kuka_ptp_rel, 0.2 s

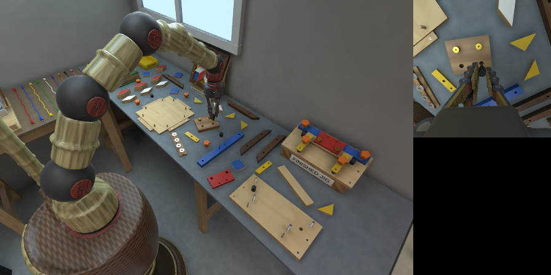R joints -6 34 22 72 0 51 -49, 721 75 93, 1 0 -100, 82 -57 1, 15. Torso joints 245. Base. Camera 43 -505 820, 51 48 -71, 67 -74 -1

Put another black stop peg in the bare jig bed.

PTP_REL {A1 1.55, A2 -2.55, A3 -0.11, A4 1.59, A5 -0.06, A6 0.88, A7 -0.54}
GRIP(9.1)
